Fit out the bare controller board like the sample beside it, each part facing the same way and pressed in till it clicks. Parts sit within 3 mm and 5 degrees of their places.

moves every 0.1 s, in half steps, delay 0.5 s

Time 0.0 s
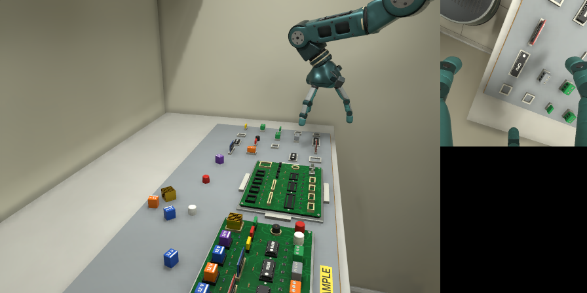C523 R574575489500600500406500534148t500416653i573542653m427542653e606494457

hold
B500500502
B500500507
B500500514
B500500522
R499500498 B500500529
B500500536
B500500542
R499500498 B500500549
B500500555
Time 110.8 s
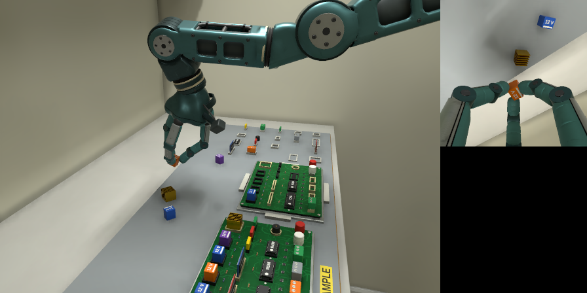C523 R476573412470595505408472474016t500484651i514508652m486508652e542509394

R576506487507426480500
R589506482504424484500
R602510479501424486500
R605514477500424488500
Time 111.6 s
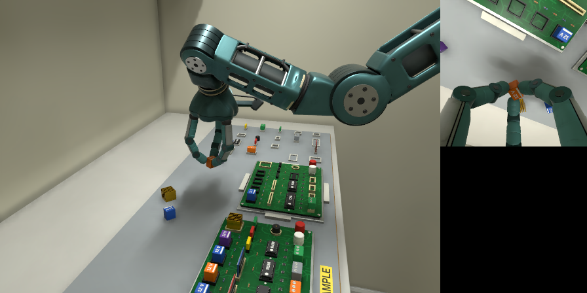C523 R499575411495600501481500402016t500484651i514508652m486508652e563542387

R500522500
hold
R498502501
R500500500
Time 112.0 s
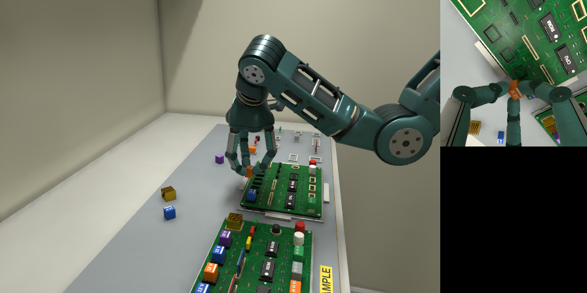C523 R517580408500600501524501403016t500484651i514508652m486508652e580554385

hold
R500500500500498500500
R500504500
R500506500
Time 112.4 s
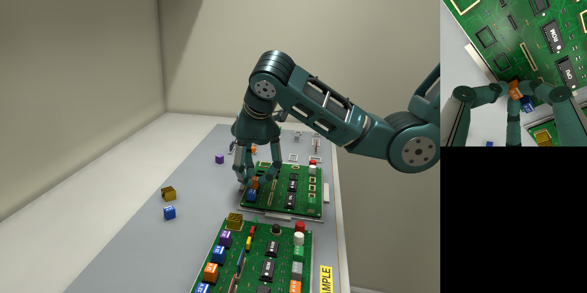C523 R517584408500600500525500403016t500484651i514508652m486508652e581554385

R500508500
R500508500
R500506500
R500506500
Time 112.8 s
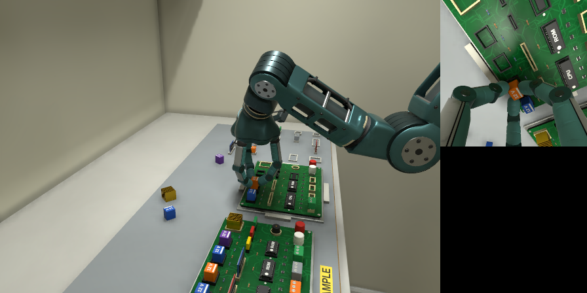C523 R517585408500600500526500404016t500484651i514508652m486508652e581555385

hold
hold
R500500500m519491489
R500498500i481488488m519491489
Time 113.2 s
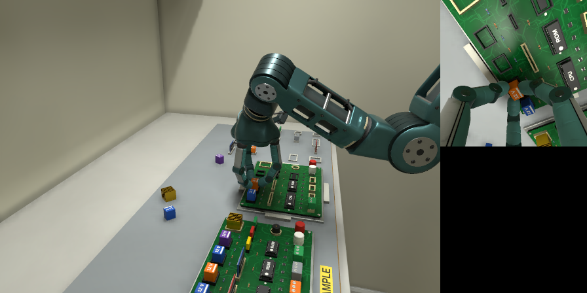C523 R517586408500600500526500404015t500484651i514508652m486508652e582555385

Ri481488488m519491488
Ri481488488m519491488
Ri481488488m519491489
R501500502i481488488m519491489
R500502500i481488488m519491489
R499502498i481488488m519491489
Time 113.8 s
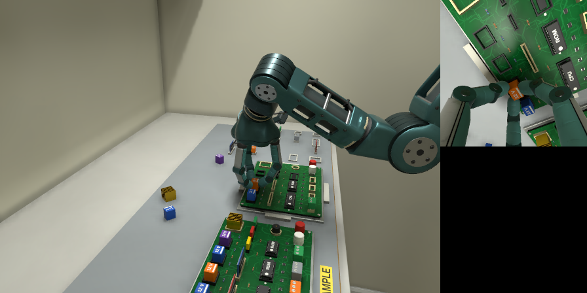C523 R517585408500600500526500404015t500484651i514508652m486508652e582555385

R501502497i481488488m519491489
R502502499i481488488m519491489
Ri481488488m519491489
R500502500i481488488m519491489
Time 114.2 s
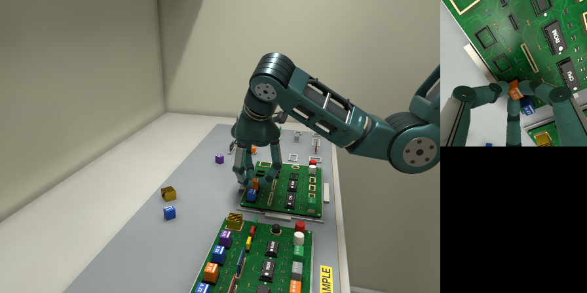C523 R517585408500600500526500403015t500484651i514508652m486508652e582555385

R498502501i481488488m519491489
R500504500i481488488m519491489
Ri481488488m519491489
R500502500i481488488m519491489
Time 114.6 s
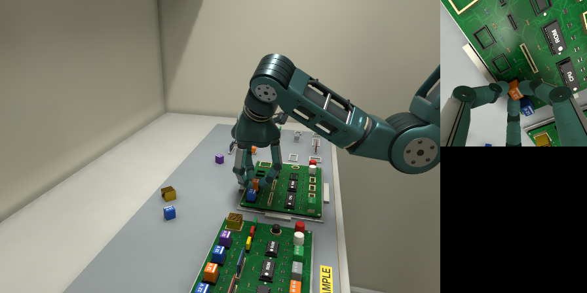C523 R517586407500600500526500404015t500484651i514508652m486508652e582555385

Ri481488488m519491489
Ri481488488m519491489
Rt501515492i480487486m521490487
R500506500t501516491i478486485m522489486
